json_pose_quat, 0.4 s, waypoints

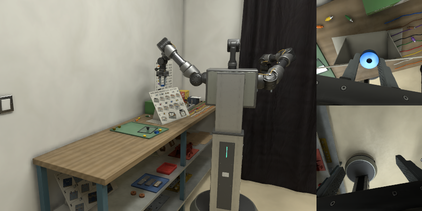R 567 -274 257, 0 0 -100, 0 -100 0, 110. L 341 621 311, 0 0 -100, 74 -68 0, 39. Base. Camera -1966 -57 612, 93 29 -20, 30 -95 0
{"right": {"position": [0.567, -0.274, 0.257], "rotation": [0.001, 1.000, 0.000, 0.000], "gripper": 0.110}, "left": {"position": [0.341, 0.621, 0.311], "rotation": [0.002, 0.915, 0.403, -0.001], "gripper": 0.039}, "base": [0.000, 0.000, 0.000]}

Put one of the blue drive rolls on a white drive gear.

{"right": {"position": [0.567, -0.276, 0.256], "rotation": [0.000, 1.000, 0.000, 0.000]}, "left": {"position": [0.341, 0.620, 0.312], "rotation": [0.001, 0.915, 0.403, -0.001], "gripper": 0.001}, "base": [0.091, -0.010, -0.224]}
